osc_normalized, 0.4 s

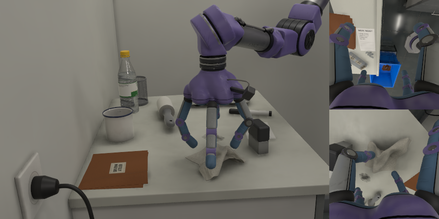R 712 -341 50, 0 0 -100, 50 -87 0, 77, tips 0 -48 179, 142 0 161, 0 49 179, -143 0 160. L 737 258 187, 0 0 -100, 0 -100 0, 195, tips 0 110 179, 110 0 179, 0 -110 179, -110 0 179. Camera 1394 99 408, -72 -62 -32, -64 77 -6

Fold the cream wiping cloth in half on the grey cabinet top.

[-0.021, -0.008, -0.033, 0.009, -0.006, 0.247, 0.47, 0.000, 0.067, -0.017, -0.047, 0.000, 0.040, 0.000, -0.087, -0.023, 0.044, 0.000, 0.035, 0.000, 0.000, 0.000, 0.000, 0.000, 0.000, -1.00, 0.000, 0.000, 0.000, 0.000, 0.000, 0.000, 0.000, 0.000, 0.000, 0.000, 0.000, 0.000]
